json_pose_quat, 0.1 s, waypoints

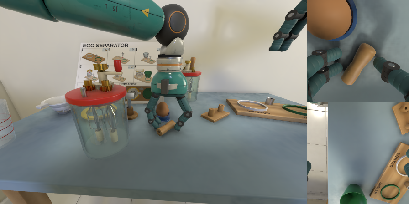R 362 -318 225, 0 1 -100, 100 1 0, 126, tips 0 -74 146, 12 73 146, -12 73 147. L 457 -77 21, 0 -2 -100, -44 -90 2, 42, tips 0 30 145, 12 -29 146, -12 -29 147. Base. Head -6 22. Camera 194 -10 198, 92 -10 -38, -11 -99 0
{"right": {"position": [0.362, -0.318, 0.225], "rotation": [0.001, -0.704, -0.710, -0.003], "gripper": 0.126, "thumb": [0.000, -0.074, 0.146], "index": [0.012, 0.073, 0.146], "middle": [-0.012, 0.073, 0.147]}, "left": {"position": [0.457, -0.077, 0.021], "rotation": [0.009, 0.974, -0.227, 0.000], "gripper": 0.042, "thumb": [0.000, 0.030, 0.145], "index": [0.012, -0.029, 0.146], "middle": [-0.012, -0.029, 0.147]}, "base": [0.000, 0.000, 0.000], "head": [-0.106, 0.388]}

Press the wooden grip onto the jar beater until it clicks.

{"right": {"position": [0.361, -0.317, 0.225], "rotation": [0.006, -0.705, -0.709, -0.005], "thumb": [0.000, -0.074, 0.145], "index": [0.012, 0.073, 0.147]}, "left": {"position": [0.457, -0.078, 0.018], "rotation": [0.007, 0.972, -0.234, 0.005], "gripper": 0.026, "thumb": [0.000, 0.022, 0.145], "index": [0.012, -0.022, 0.146], "middle": [-0.012, -0.020, 0.147]}, "head": [-0.102, 0.385]}
